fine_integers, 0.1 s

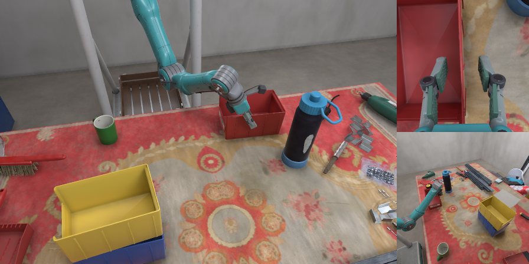R 877 358 99, 1 50 -87, 100 -6 -2, 44. Camera 1668 -20 853, -71 15 -69, 21 98 0
87723,35787,9938,-19894,-18558,-5094,4401

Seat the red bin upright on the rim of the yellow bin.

87732,35788,9473,-19909,-18556,-5122,4400
